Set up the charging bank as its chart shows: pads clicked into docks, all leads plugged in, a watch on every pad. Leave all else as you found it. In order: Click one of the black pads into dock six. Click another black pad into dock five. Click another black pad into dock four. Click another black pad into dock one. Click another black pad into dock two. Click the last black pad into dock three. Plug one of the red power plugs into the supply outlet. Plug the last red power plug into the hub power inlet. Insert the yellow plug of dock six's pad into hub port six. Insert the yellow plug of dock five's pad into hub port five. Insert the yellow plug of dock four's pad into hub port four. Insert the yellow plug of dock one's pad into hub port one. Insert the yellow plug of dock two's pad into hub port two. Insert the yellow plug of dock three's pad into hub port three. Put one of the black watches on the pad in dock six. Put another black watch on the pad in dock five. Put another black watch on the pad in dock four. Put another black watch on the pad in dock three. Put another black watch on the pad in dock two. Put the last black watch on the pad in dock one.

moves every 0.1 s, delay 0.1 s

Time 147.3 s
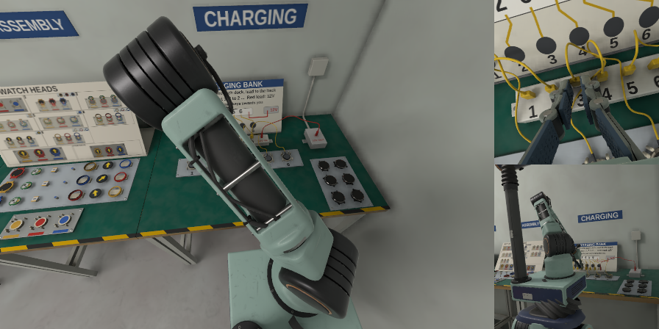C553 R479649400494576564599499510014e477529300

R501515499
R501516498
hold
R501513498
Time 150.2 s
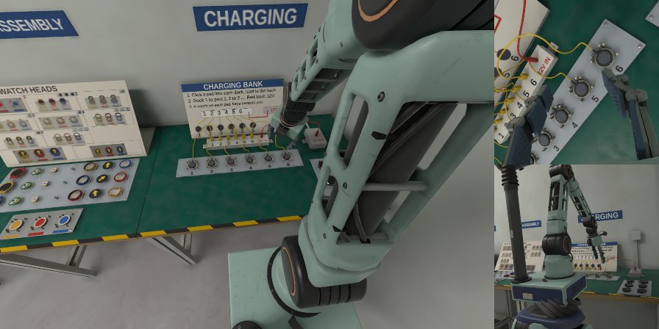C553 R536627373501592539580523444074e531502283

R551510484492519504500
R552511483492520504500
R551512483492520504500
R549513484492519504500
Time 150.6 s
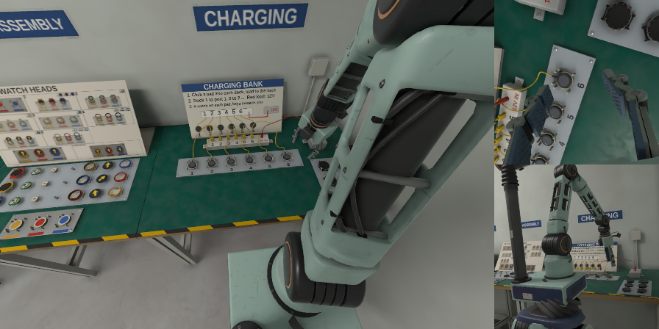C553 R558631366503596527558521421074e536503287

R549515484492519503500
R549517484493519503500
R549518484493519503500
R549518484493519502500
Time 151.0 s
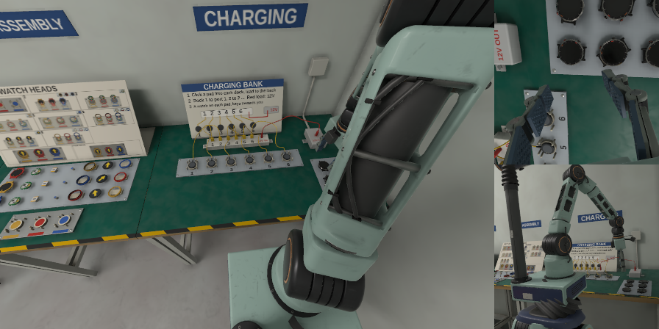C553 R580637359502599515532514406074e542507296

R547518485493518502500
R543518485493517502500
R534514488494513501500
R524510492496510501500
